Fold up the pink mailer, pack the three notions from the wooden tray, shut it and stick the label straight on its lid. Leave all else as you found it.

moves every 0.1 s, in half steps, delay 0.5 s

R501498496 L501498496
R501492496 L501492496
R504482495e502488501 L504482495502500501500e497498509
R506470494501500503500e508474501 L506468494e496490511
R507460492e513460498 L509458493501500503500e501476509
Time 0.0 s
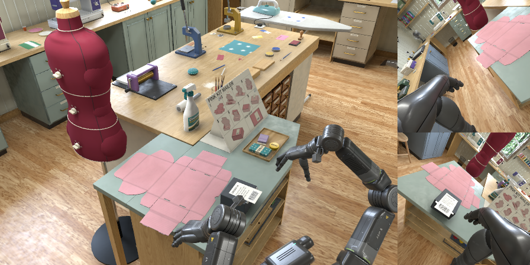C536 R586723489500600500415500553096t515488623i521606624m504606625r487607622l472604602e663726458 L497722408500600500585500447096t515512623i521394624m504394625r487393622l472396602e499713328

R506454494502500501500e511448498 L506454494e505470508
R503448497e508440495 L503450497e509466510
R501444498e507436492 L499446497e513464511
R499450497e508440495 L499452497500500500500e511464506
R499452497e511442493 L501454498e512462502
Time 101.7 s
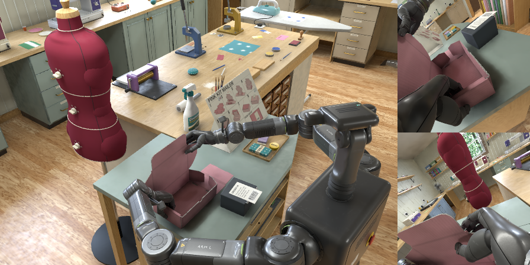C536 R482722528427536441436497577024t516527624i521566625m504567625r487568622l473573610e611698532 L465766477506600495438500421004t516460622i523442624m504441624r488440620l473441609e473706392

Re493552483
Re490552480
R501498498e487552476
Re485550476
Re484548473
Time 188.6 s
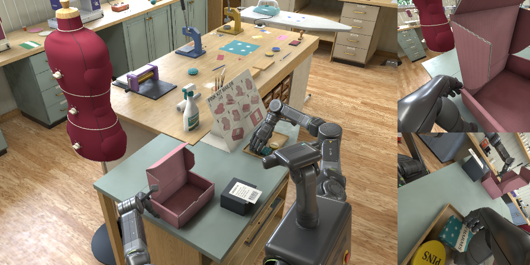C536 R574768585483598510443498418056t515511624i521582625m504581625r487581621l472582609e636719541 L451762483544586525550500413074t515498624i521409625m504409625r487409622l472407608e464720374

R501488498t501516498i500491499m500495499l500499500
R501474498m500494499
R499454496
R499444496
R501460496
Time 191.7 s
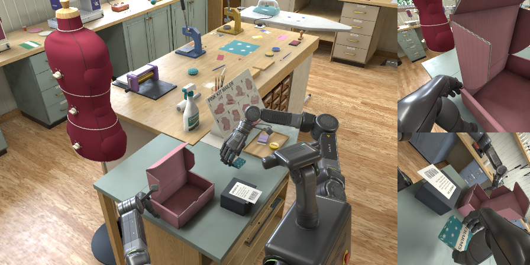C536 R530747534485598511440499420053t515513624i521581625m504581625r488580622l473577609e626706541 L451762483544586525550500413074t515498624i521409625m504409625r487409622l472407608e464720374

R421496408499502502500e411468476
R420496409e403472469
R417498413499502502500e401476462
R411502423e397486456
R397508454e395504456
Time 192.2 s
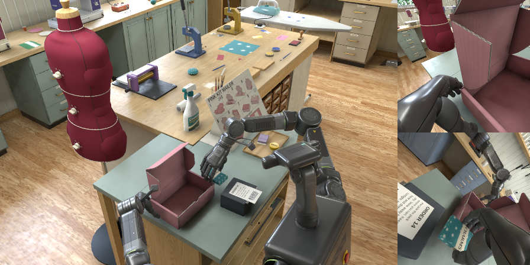C536 R509747509485598511439500421053t515513624i521581625m504581625r488580622l473577609e605697538 L451762483544586525550500413074t515498624i521409625m504409625r487409622l472407608e464720374

R394512483499502502500
R430536500
R471558509
R491568512
R497568509e485534505
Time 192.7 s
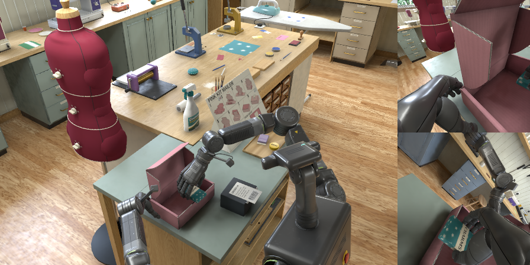C536 R484747489485598511438499422053t515513624i521581625m504581625r488580622l473577609e578692528 L450762482544586525550500413074t515498624i521409625m504409625r487409622l472407608e464720374

R496556505
R497538503
R502518501
R504508499
R504502501
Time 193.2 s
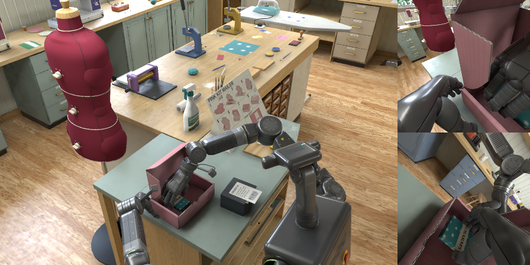C536 R474762490485598511437499422053t515513624i521581625m504581625r488580622l473577609e568701526 L451762483544586525550500413074t515498624i521409625m504409625r487409622l472407608e464720374

R502500501 L503498499
hold
hold
hold
hold
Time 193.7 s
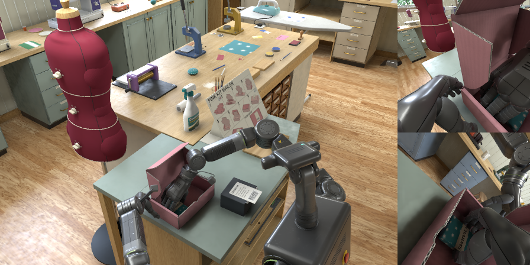C536 R473768491485598511437499422053t515513624i521581625m504581625r488580622l473577609e567704527 L450761482544586525550500413074t515498624i521409625m504409625r487409622l472407608e464720374

R504498501
R505500504
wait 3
Rt500509499i500496500m500497500r500499500
Rt500501500i500499500m500499500r500499500
Rt500499500i500501500m500501500r500501500l500501500
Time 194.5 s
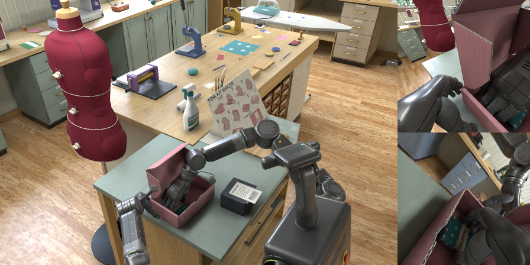C536 R474769491484598511437499422053t515513624i521581625m504581625r488580622l473577609e567704527 L450762482544586525550500413074t515498624i521409625m504409625r487409622l472407608e464720373

Rt500499500i500502500m500502500r500502500l500502500
Rt500499500i500503500m500503500r500503500l500503500
Rt500498500i500503500m500503500r500503500l500503500
Rt500494500i500507500m500505500r500506500l500509500
Rt500495500i500507500l501507500
Rt500496500i500507500
Rt500499500
R503492499t501500500
R505482498
R506466496i500498500
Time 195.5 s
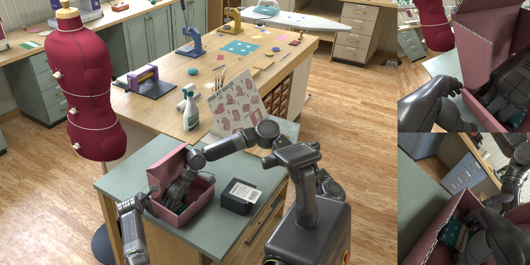C536 R474769491485598511437499422066t515506624i521587625m504587626r488587622l473587609e567705527 L450762482544586525550500413074t515498624i521409625m504409625r487409622l472407608e464720374

R508448495i500497500
R509436493e509466493
R512434491
R534438493t500501500i500498500r500497500l499500500
R577458498500504500500t500506500i500496500m500498499
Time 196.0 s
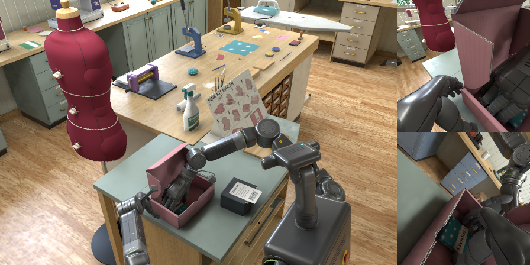C536 R474765491485598511437499422069t515506624i521591625m504588626r488588622l474587609e568703527 L450762482544586525550500413074t515498624i521409625m504409625r487409622l472407608e464720373

R604472518t500502500i500497500m500498500r500499500e595468532
R608484554500504500500t500503500i500497500r500499500
R596494581501506498500t499500500i500499500m500498500
R591498595501506498500e603528539
R589500596498504499500m500499500e600530530
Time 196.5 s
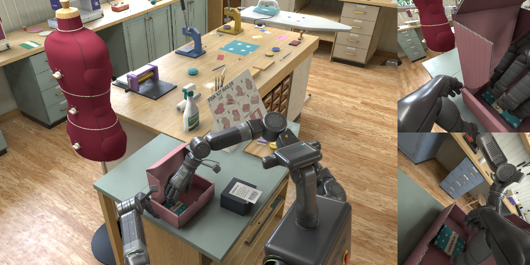C536 R483750489485598511436499423065t515507624i521587625m504588625r488586622l473587609e577693528 L450762482544586525550500413074t515498624i521409625m504409625r487409622l472407608e464720374

R588498598498504499500e598536523
R586500593501504498500e590540516
R586502591501506498500e586538508
R590500592501506498500e589542502
R593500591501504498500e580542497
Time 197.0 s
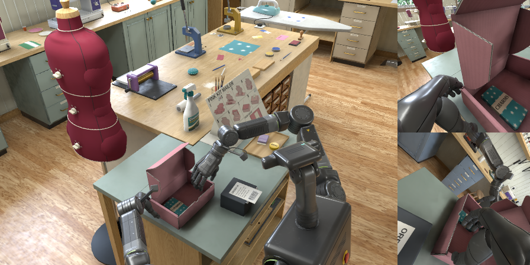C536 R509748510484598512433498426060t515509624i521584625m504585625r488585622l473587609e607696538 L450761483544586525550500413074t515498624i521409625m504409625r487409622l472407608e464720374

R593502591501504498500e573540492
R593502591501506498500e568538488
R593502591e555536488
R591502588501504498500e545532488
R591502590501506498500
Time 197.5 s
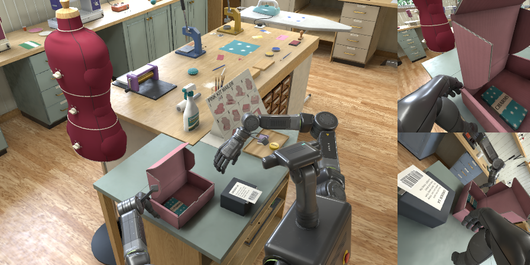C536 R533749534485598512429498429061t515509624i521584625m504585625r488585622l473587609e632708540 L451762483544586525550500413074t515498624i521409625m504409625r487409622l472407608e464720374

R593502591503506499500
R593504589503506499500
R591506588501504498500
R590516588501504498500
R590526588501506498500
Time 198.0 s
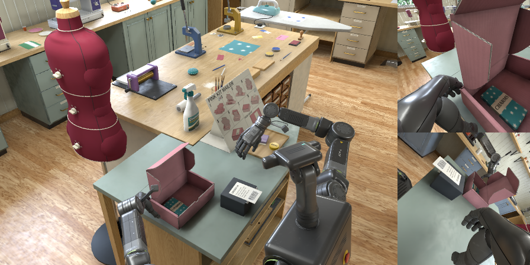C536 R559750559486598513426498433061t515509624i521584625m504585625r488585622l473587609e647718536 L451761483544586525550500413074t515498624i521409625m504409625r487409622l472407608e464720374

R577530575
R556524552503502499500
R533514531503502499500e488492504
R515504512e491492501
Re494494500
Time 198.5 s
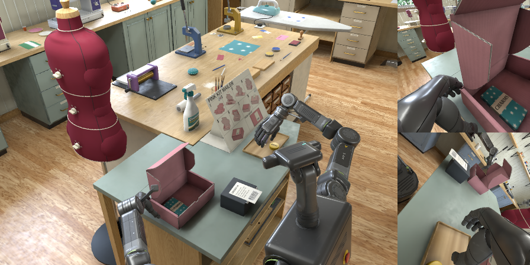C536 R584755583486598513423498436061t515509624i521584625m504585625r488585622l473587609e651722535 L451762483544586525550500413074t515498624i521409625m504409625r487409622l472407608e464720374

hold
hold
R501496498
hold
hold
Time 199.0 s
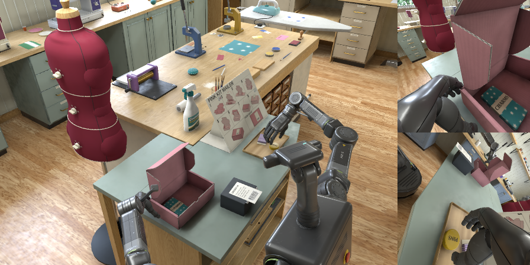C536 R592759591487598514422499437061t515509624i521584625m504585625r488585622l473587609e650721535 L451762483544586525550500413074t515498624i521409625m504409625r487409622l472407608e464720374

R499496496
R498496495
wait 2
R503518497500490500500
R505538498500482500500
R503542499500488500500
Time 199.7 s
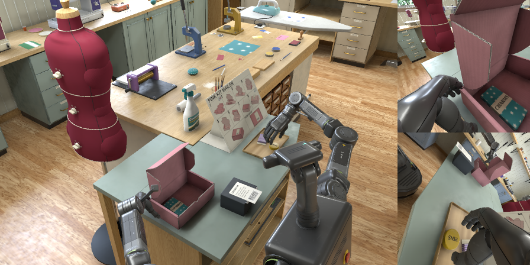C536 R592758591487598514422499437061t515509624i521584625m504585625r488585622l473587609e650721535 L451762483544586525550500413074t515498624i521409625m504409625r487409622l472407608e464720374

R501532498
R501518496
R501506496
R501500496
hold
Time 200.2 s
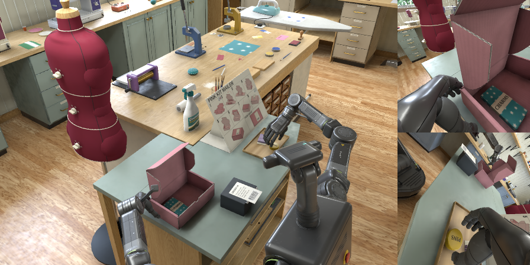C536 R592764591486598513427499431061t515509624i521584625m504585625r488585622l473587609e648721536 L451762483544586525550500413074t515498624i521409625m504409625r487409622l472407608e464720374

hold
Rt500503500i500497500m500497500r500498500l500497500
Rt500505500i500495500m500495500r500495500l500495500
Ri500495500m500495500l500495500
Rt500504500i500495500m500495500r500495500l500495500
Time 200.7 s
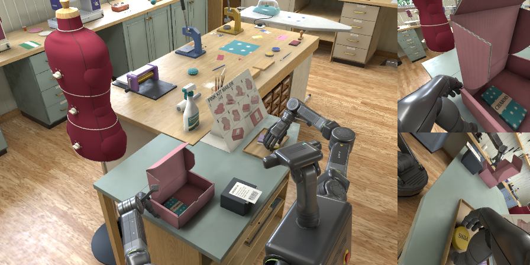C536 R593768591486598513428499431061t515509624i521584625m504585625r488585622l473587609e648722536 L451761483544586525550500413074t515498624i521409625m504409625r487409622l472407608e464720374

Rt500504500i500495500m500495500r500495500l500495500
Rt500504500i500495500m500495500r500495500l500495500
Rt500504500i500495500m500495500r500495500l500495500
Rt500502500i500499500m500499500r500495500l500496500
Rt501508499i500498500m500499499
Rt501514498i500495499m500498499
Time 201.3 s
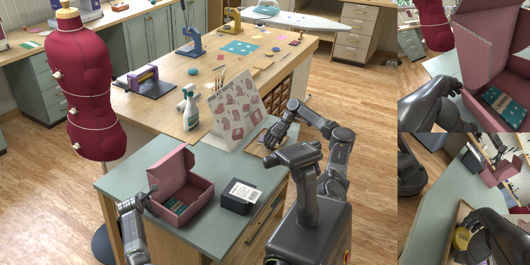C536 R593768591486598513428499431049t515514624i521579625m504578625r488579622l473580609e648722536 L451762483544586525550500413074t515498624i521409625m504409625r487409622l472407608e464720374

R501496498t501515498i500494499m500497499
R499486497t501515498i500491499m500494499r500499500
R499472497r500498500l500498500
R501452498
R501444496t500514498
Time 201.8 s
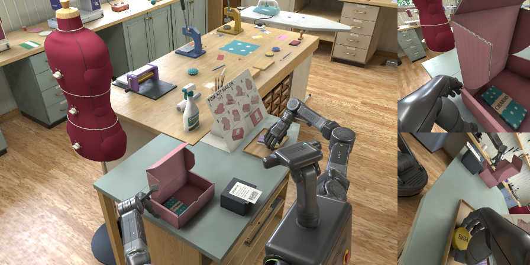C536 R593768591486598513427499431045t515516624i521576625m504576625r488572622l473574609e648722536 L451762483544586525550500413074t515498624i521409625m504409625r487409622l472407608e464720374

R499460496
hold
hold
hold
hold
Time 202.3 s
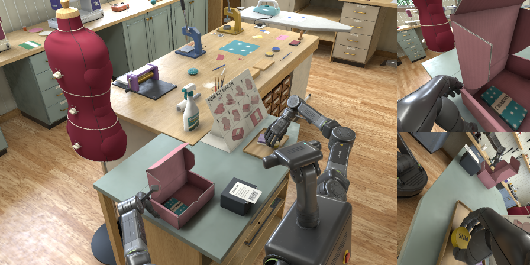C536 R593761591486598513427499431044t515518624i521576625m504576625r488570622l473572609e648721536 L451762483544586525550500413074t515498624i521409625m504409625r487409622l472407608e464720374

R465470474500498500500
R428448451500496500500e491480501
R410444436e490478498
R415458429500498500500e491484501
R417474423500496500500e494492500
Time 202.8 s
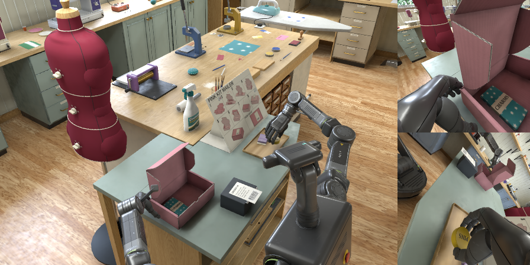C536 R592758591486598513427499431044t515517624i521576625m504576625r488570622l473572609e647720536 L451762483544586525550500413074t515498624i521409625m504409625r487409622l472407608e464720374

R419484418
R421494412499498502500
R423496413499496502500
R421496412e472478507
R421496414500498500500
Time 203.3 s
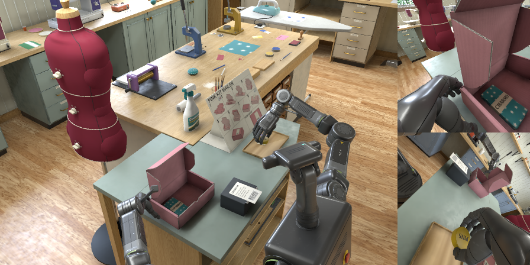C536 R570748575486598513430500429044t515517624i521576625m504576625r488570622l473572609e645716537 L450762483544586525550500413074t515498624i521409625m504409625r487409622l472407608e464720374

R421496414499496502500
R421498412
R421496412499498502500e447466506
R421496414499496502500e435460504
R421496412e429464502
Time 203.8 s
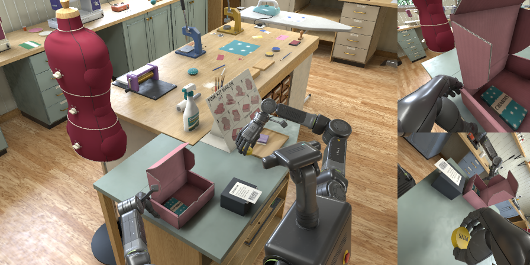C536 R548747552486598513432500427044t515517624i521576625m504576625r488570622l473572609e640712538 L451762483544586525550500413074t515498624i521409625m504409625r487409622l472407608e464720374

R421498414500498500500e424464498
R421496414500498500500e417464494
R422496415499496502500e415466488
R420500416499496502500e410472484
R415500423e401478479
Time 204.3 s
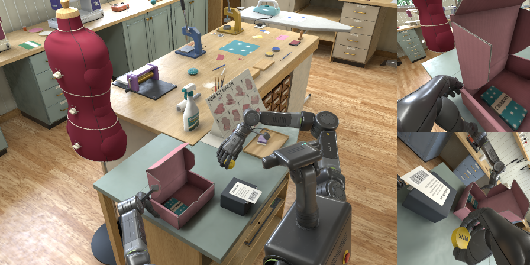C536 R527747529486598512434499425044t515517624i521576625m504576625r488570622l473572609e624703540 L451762483544586525550500413074t515498624i521409625m504409625r487409622l472407608e464720374

R404506442499498502500e392488474
R400514464499496502500
R435536487
R471556502
R491568512e487532508
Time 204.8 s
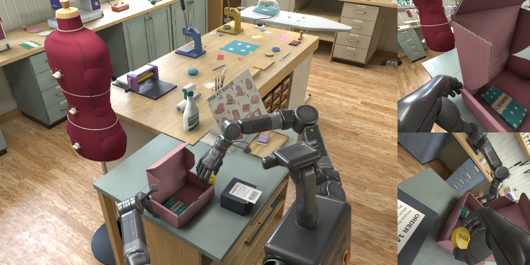C536 R504747506486598512436500423044t515518624i521576625m504576625r488570622l473572609e600694536 L451762482544586525550500413074t515498624i521409625m504409625r487409622l472407608e464720374

R497568509
R496556505
R497538501
R500520500
R503508499
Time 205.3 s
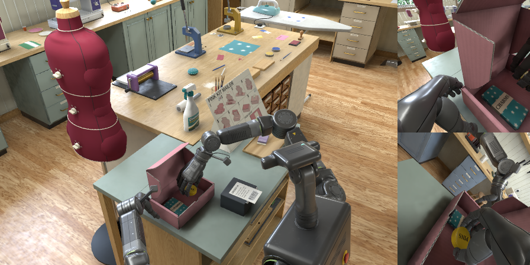C536 R489758503485598511437499422044t515518624i521576625m504576625r488570622l473572609e584698534 L450762482544586525550500413074t515498624i521409625m504409625r487409622l472407608e464720373

hold
R502500501
R502500501
hold
Rt500510498i499493499m501496499
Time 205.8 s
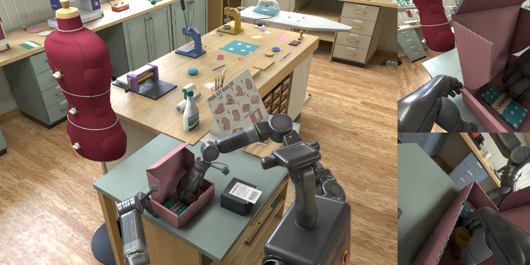C536 R488768503485598511437499422044t515518624i521576625m504576625r488570622l473572609e582703535 L450761482544586525550500413074t515498624i521409625m504409625r487409622l472407608e464720373

Rt500504500i500498500m500499500
Rt500499500i500501500m500501500l500501500
Rt500499500i500501500m500501500r500502500l500502500
Rt500499500i500502500m500502500r500503500l500503500
Rt500498500i500503500m500503500r500504500l500503500
Rt500494500i500505500m500507500r500507500l500507500
Rt500493500i500506500m500510500r500513500l500512500
Rt500495500m501510500
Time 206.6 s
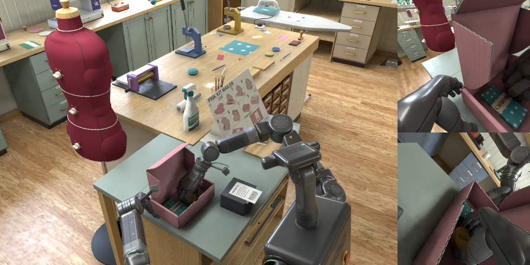C536 R488768503485598511437499422047t515515625i521577626m504577625r488570622l473573609e582704535 L450762482544586525550500413074t515498624i521409625m504409625r487409622l472407608e464720374

Rt500498500i500504500m501506500
R503496499m500501500
R503486497i500502500m500498500
R506474496m500497500
R508456496i500499500e507474492
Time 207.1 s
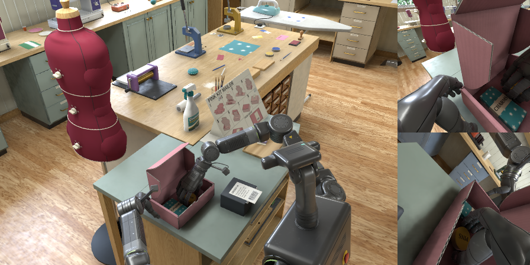C536 R488769503485598511437499422061t515509625i521583626m504586625r488584622l473586609e582704535 L450762482544586525550500413074t515498624i521409625m504409625r487409622l472407608e464720374

R508440495e510466491
R512432491e512468491
R522436491500502500500t500501500i500499500m500499500r500499500e518474496
R557450508500514500500t500504500i500498500e561472507
R594466528500524500500t500501500i500499500m500499500e603474516
